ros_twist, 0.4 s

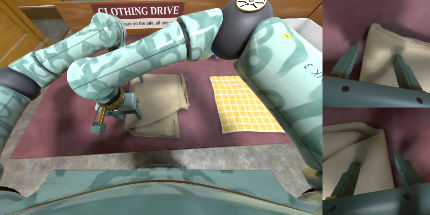R 358 118 28, 1 -12 -99, -4 99 -12, 62. L 543 127 25, 1 -11 -99, 3 -99 11, 62. Base. Head 0 62. Camera 198 0 405, 47 0 -88, 0 -100 0

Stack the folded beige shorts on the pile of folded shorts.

right_twist: {linear: {x: 0.000, y: -0.002, z: -0.012}, angular: {x: 0.00, y: 0.00, z: 0.00}}
right_gripper: {position: 0.062}
left_twist: {linear: {x: 0.001, y: -0.001, z: -0.014}, angular: {x: 0.00, y: 0.00, z: 0.00}}
left_gripper: {position: 0.062}
cmd_vel: {linear: {x: 0.000, y: 0.000}, angular: {z: 0.000}}
head: {pan: 0.00, tilt: 0.00}
